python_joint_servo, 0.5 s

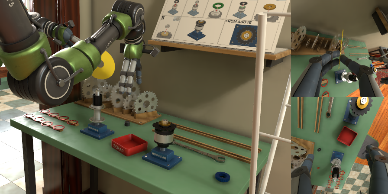R joints -23 21 99 10 -81 167, 583 12 201, 0 0 -100, -79 -61 0, 126, tips 0 -75 146, 12 74 147, -12 74 147. L joints 36 4 111 80 -93 75, 565 321 258, 73 -29 -62, 4 -88 46, 0, tips 0 8 144, 12 -6 146, -12 -6 146. Torso joints 733. Base. Camera 50 -757 435, 58 76 -28, 80 -60 5
right.servo_j([-0.401, 0.359, 1.728, 0.169, -1.408, 2.913])
right.gripper.move(0.126)
right.move_thumb(0.000, -0.075, 0.146)
right.move_index(0.012, 0.074, 0.147)
right.move_middle(-0.012, 0.074, 0.147)
left.servo_j([0.620, 0.067, 1.938, 1.403, -1.630, 1.301])
left.gripper.move(0.000)
left.move_thumb(0.000, 0.008, 0.144)
left.move_index(0.012, -0.006, 0.146)
left.move_middle(-0.012, -0.006, 0.146)
torso.move(0.733)
base.move(0.000, 0.000, 0.000)

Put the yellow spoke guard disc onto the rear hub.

right.servo_j([-0.401, 0.360, 1.726, 0.169, -1.407, 2.913])
left.servo_j([0.607, -0.132, 1.852, 1.827, -1.543, 1.459])
left.move_thumb(0.000, -0.003, 0.139)
left.move_index(0.012, 0.003, 0.142)
left.move_middle(-0.012, 0.002, 0.142)
